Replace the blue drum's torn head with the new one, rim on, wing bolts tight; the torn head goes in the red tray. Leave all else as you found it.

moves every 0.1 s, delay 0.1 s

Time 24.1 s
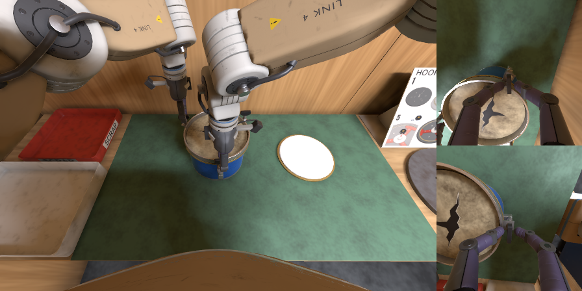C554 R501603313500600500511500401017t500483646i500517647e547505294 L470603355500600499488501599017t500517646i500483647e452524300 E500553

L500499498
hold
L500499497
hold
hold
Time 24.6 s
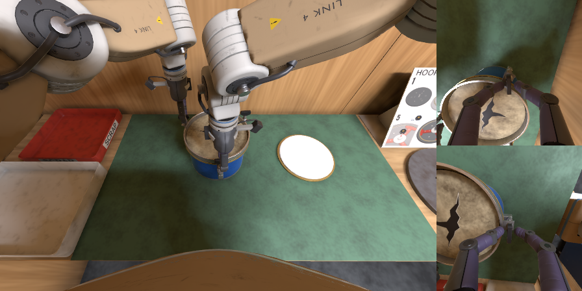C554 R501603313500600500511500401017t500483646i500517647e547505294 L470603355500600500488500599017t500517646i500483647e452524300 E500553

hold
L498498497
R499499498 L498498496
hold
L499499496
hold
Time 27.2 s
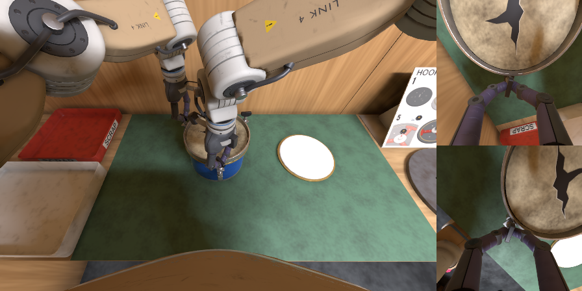C554 R500603311501600500552500585001t500491645i500509646e546504292 L469603354500600500479500402001t500509645i500491646e451525300 E500553

R500498498500455501500e501502501 L501498496500448500500e506505499
R500497498500466500500 L501497496501461500500
R500497498500478500500 L501498496501475500500
R500497498500488500500 L500498495500487500500
L500498495500494500500
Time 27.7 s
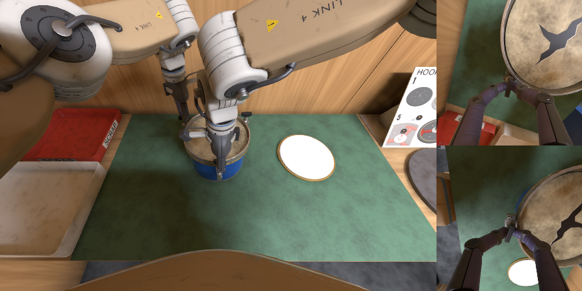C554 R500603311500600500492500600001t500491645i500509646e546503292 L469603354499600500549501413001t500508645i500491646e453527300 E500553

R501498498500498500500
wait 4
R501497499
hold
hold
R500496498500504500500t500529481i500457468 L500497496500504499500t500471482i500543467
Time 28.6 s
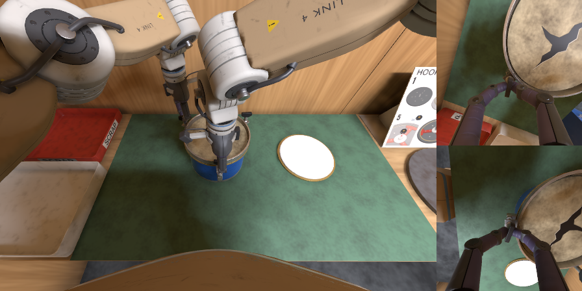C554 R500603310500600500489500599001t500491645i500509646e546503292 L469603354499600500551500414001t500508645i500491646e453527300 E500553

R500494498500509500500t500511495i500483492 L500495497500509499500t500489495i500518492
R500486499500513500500t500499500i500501500 L499486497500513500500t500501500i500499500
R501478499500518500500t500497500i500503500 L499478496500519501500t500503500i500497500
R501483498500531500500t500495500i500504499 L499482496500532500500t500505499i500496499
R500493499500545500500 L498493497500546500500t500505500i500494500
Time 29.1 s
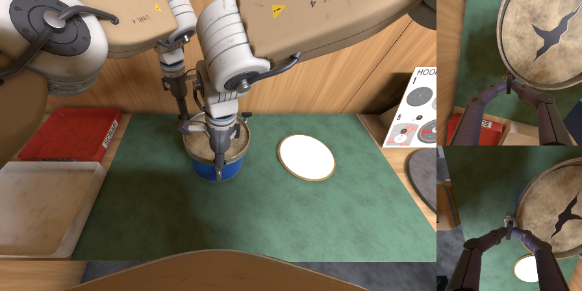C554 R500598310500600500508500600005t500489645i500511646e547501291 L470598354500600500533500406005t500511645i500489647e452523299 E500553

R500499500499550500500t500497500i500504500 L498500498500552500500t500504501
R500500500500550500500t500498501 L499500498500553500500
R501499499500551500500t500498501 L500499498500553500500t500502501i500499500
R501499498500552500500 L500498497500554500500e500497499
R501499498500552500500t500499500 L500498497500554500500e501503501
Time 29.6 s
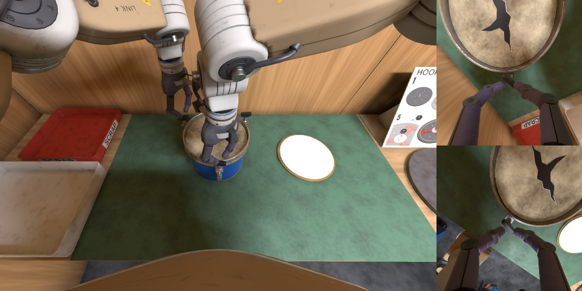C554 R500596311500600500583500556015t500484646i500516646e549506295 L469597354500600500444500417017t500516646i500483647e448516299 E500553

R500499498500551500500 L500498498500553500500
R500499499500551500500e499506502 L499499498500553500500e502502501
R500499499500551499500e498502500 L499499498500553500500
R500498498500551499500e498500500 L500499498500553500500e503505500
R500499498500551500500e499498499 L500498497500554501500e504507501
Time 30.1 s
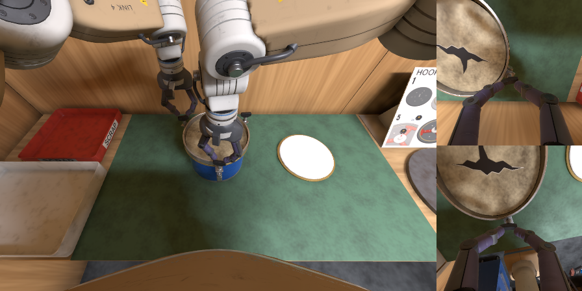C554 R500597311500600500593500463016t500483646i500516646e550509297 L469597354500600500400500503017t500517646i500483647e447515299 E500553

R501499499500552500500 L500499497500555500500
R501499499500552500500e500501500 L500499498500554500500e503504501
R500499499500551500500 L500499498500553500500e504506501
R500500498500549500500e499500500 L500499498500554500500e503505501
R501509498500538500500 L500498498500554500500e503503500
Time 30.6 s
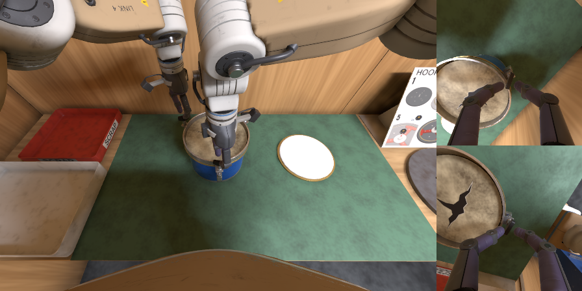C554 R500597311500600500524500403016t500483646i500516646e550510297 L469597354501600500449501586017t500517646i500483647e448515299 E500553

R501516498500524500500 L500499498500554500500e503503500
R501513499500512500500 L500499498501555501500e502502500
L500498498501554500500e503502500
L500498497500553500500e502505501
L499499497500554500500e502505501
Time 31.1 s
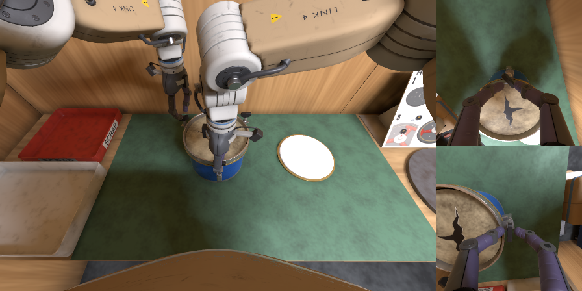C554 R500602311500600500483500401016t500483646i500516646e550513298 L469597354500600500546500589017t500517646i500483647e448515299 E500553

L499499498500553500500e502504501
L500499498500553500500e503502500
L500499498500553500500e503503500
L500498498500554500500e502502500
L500498498500554500500e502502500
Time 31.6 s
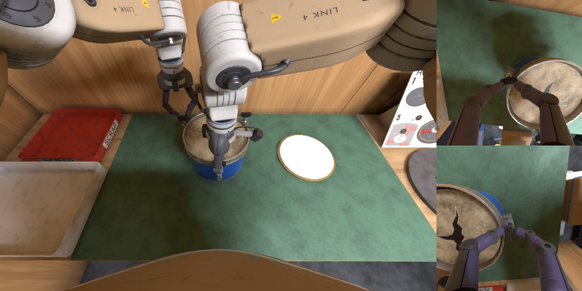C554 R500602311500600500484500401016t500483646i500516646e550513298 L469597354500600499600500510017t500517646i500483647e448515299 E500553

L500499497500555500500
L500499498500554500500
L500500498500551500500
L500508498500537500500
L500515498500524500500
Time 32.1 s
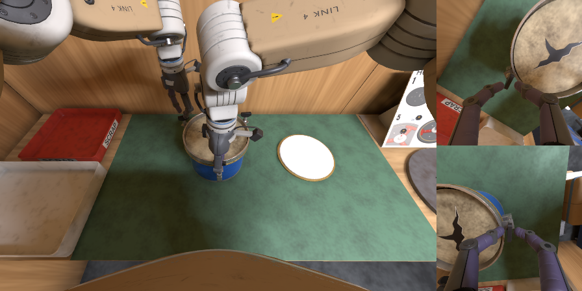C554 R500602311500600500484500401016t500483646i500516646e550513298 L469597354500600500562500422017t500517646i500483647e448514298 E500553

L500512498500512500500
L500505498501505500500
hold
hold
hold
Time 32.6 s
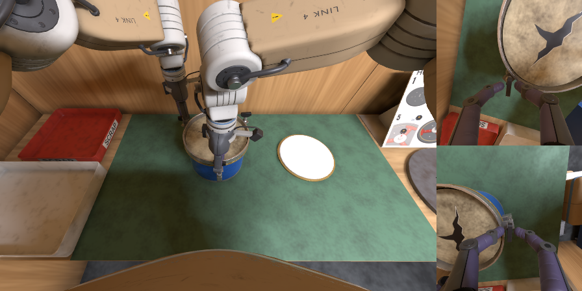C554 R500602311500600500484500401016t500483646i500516646e550513298 L469602354500600500542500409017t500517646i500483647e448516299 E500553

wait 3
R500499499 L500499499
R500500499
L500499498
hold
hold
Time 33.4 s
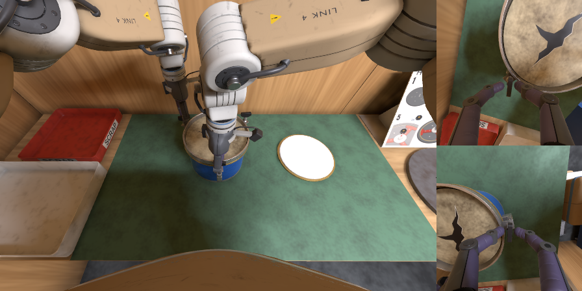C554 R500602311500600500484500401016t500483646i500516646e550513298 L469602354500600500542500409017t500517646i500483647e448516299 E500553

R500499498500498500500t500505500i500496500 L499499497500498500500t500495500i500505500
R499500498500496500500 L499500497500496500500
R499500498500492500500t500505500 L499500498500492500500t500494500i500505500
R500500498500487500500t500505500i500496500 L499499498500485500500t500495500i500505500
R500499498500480500500t500502500i500496500 L500499498500469500500t500497500i500505500
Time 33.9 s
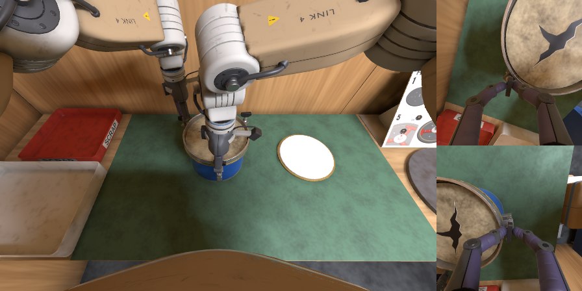C554 R500602311500600500493500400007t500488646i500512646e549513298 L469603354500600500551500414007t500512646i500488647e447517299 E500553

R500499497500474500500t500499500 L500499498500454500500t500492496i500511495
R500499497500471500500t500509496i500489495 L500499497500446500500t500476486i500533479e509518502
R500499498501472500500t500526485i500469480 L501499497500445500500t500464474i500548459
R499499497500472500500t500538473i500454461 L501498496501445500500t500462470i500550453
R500498496500471500500t500540470i500452456e497492496 L500498496501445500500e505509499
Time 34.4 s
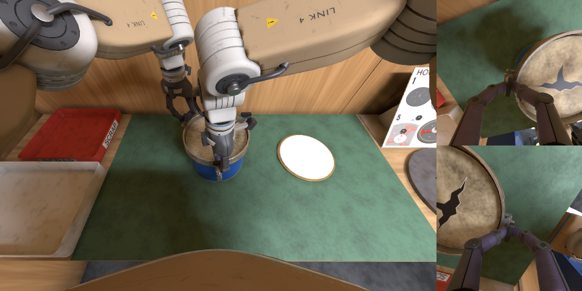C554 R500603310500600500540500408002t500490645i500509645e548511297 L469603354500600499599500484001t500508645i500491646e449523300 E500553

R500497496500471501500t500538471e498491495 L500497496500445500500t500463472e504504500
R500497497500472500500 L500497496500446500500t500464473e504503499
R500497497500471500500 L500497496500445500500i500550454e502502500
R500497497500471500500 L500497496500445500500e501500500
R500497497500472500500 L500498496501446500500e502503499
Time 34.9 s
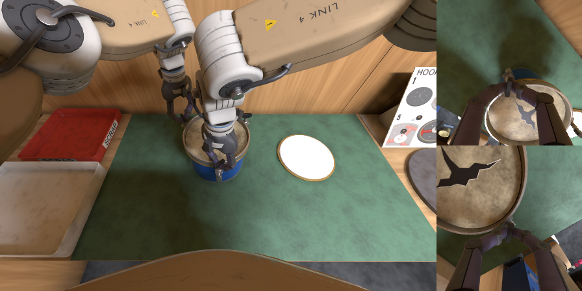C554 R499603309500600500581500442001t500491645i500509645e547507294 L469603353500600499565500576001t500508645i500491646e450524300 E500553

R500497497500472501500 L500498496501445500500e501503500
R501497497500471501500 L500498496500444500500e501501500
R501497498500471500500e500499500 L500497496500444500500e502501500
R500497497500471500500 L501497496500444500500e502502501
R500498497500471500500e500501501 L501498496500444500500e502502500
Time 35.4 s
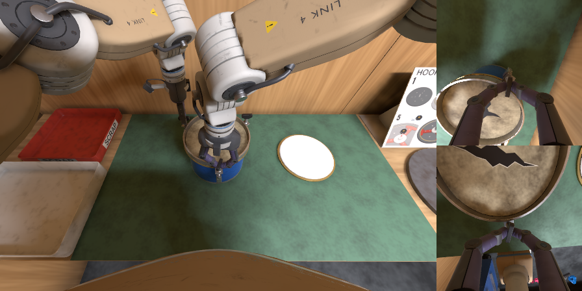C554 R499603309500600499600500491001t500491645i500509645e546505293 L470603353500600500469500595001t500508645i500491646e450524301 E500553

R500498497500472500500e501504503 L500498495500445500500e500502499
R500497498500472500500 L500498496501445500500e501503500
R500497498500471500500 L501498496500444500500e502502500
R501498497500471500500e501502502 L501498495500444500500e501501499
R501498497500471501500 L500498495500445500500e501501500
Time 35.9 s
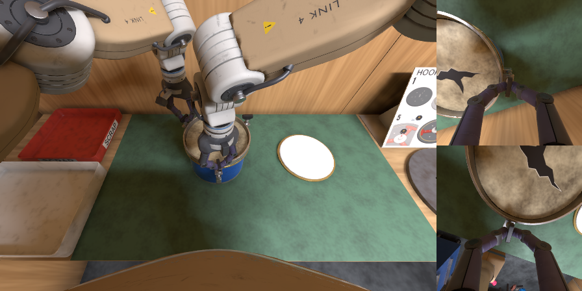C554 R499603308501600500590499543001t500492645i500509645e545504292 L470603353500600500403500523001t500508645i500491645e449523301 E500553

R500497498500471501500e502503502 L500498496500444500500e503503500
R500497498500472500500e500503502 L500498496500445500500e503503500
R500498497500472500500 L501498496500445500500e503502500
R500498497500472500500e499501500 L501498496500446500500e503503500
R501497497500471500500 L500498496500445500500e503503500
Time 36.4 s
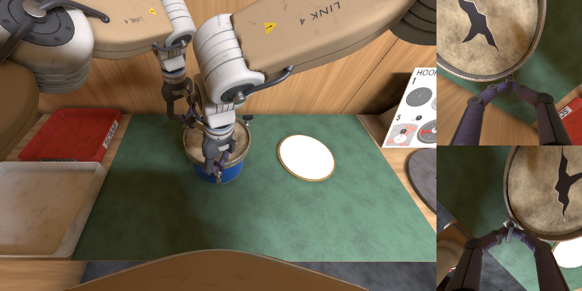C554 R499603308500600500556500583001t500492645i500509645e546505293 L470603352500600500430500429001t500508645i500491645e449523301 E500553

R501497498500471500500e500500500 L500497496501445500500e502502500
R500497497500472500500e500503502 L500497496501445500500e503504499
R500498497500472500500 L500498497500445500500e507507500
R500498497500472500500 L500498496500447500500
R500497497500479500500e500500500 L500498496500460500500
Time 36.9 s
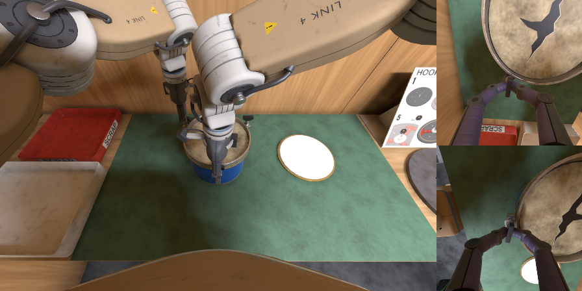C554 R499603307500600500505500600001t500492645i500509645e546505293 L470603352500600500524500403001t500508645i500491645e450524301 E500553

R500497497500487500500 L500498496500475500500e506506500
R501498498500493500500 L500498496500486500500e502502500
L499498496500494500500e501501500
R501497498 Le502502500
hold
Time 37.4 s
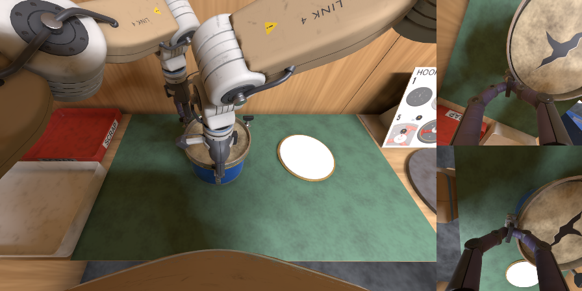C554 R499603307500600500487500599001t500492645i500509645e545504293 L470603352500600499556500417001t500508645i500491645e452526300 E500553

hold
R500497498500504500500t500521489i500470483 L500497496501504500500t500480489i500531481
R500495498500508500500t500499500i500499500 L499495496501509500500t500501500i500501500
R501486498500513500500t500498500i500502500 L499486497500514500500t500502500i500498500
R501478499500519500500t500497499i500503499 L499478497500520500500t500503500i500496500
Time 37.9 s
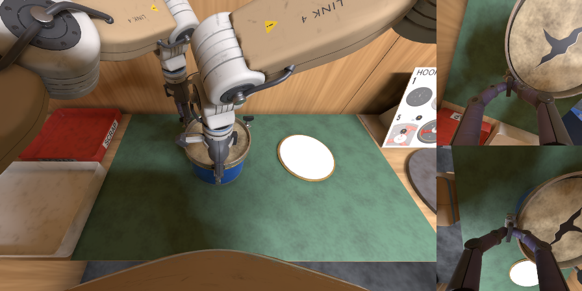C554 R499602307500600500495500600005t500490645i500511646e546504293 L470602352500600500548500413005t500511645i500490646e451525300 E500553

R501484499500531500500t500498499i500502499 L500483497500533500500t500502499i500496500
R500494500500543500500t500497500i500503500 L499495497500547500500t500503500i500496500
R500499500500549500500t500496501i500503501 L498500498499553500500t500503500i500497500
R500499499500550500500i500503501 L499499497499554500500t500503501
R501499498500551500500 L500498497500555500500i500498501
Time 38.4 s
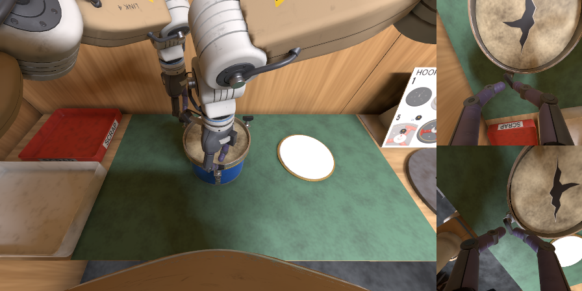C554 R499597307500600500561500579013t500485645i500514646e548505294 L470597352500600500475500403013t500515645i500485646e449518299 E500553

R501499498500551500500t500499501i500502501 L500499497500554500500e497495499
R500499499500550500500t500499501 L500499498500554500500t500501500e500501500
R500499499500550500500e500505502 L500498498500554500500e501503501
R501499499500551500500e499500500 L500498498500554500500e501503501
R501499498500550500500 L500499498500554500500e502504501
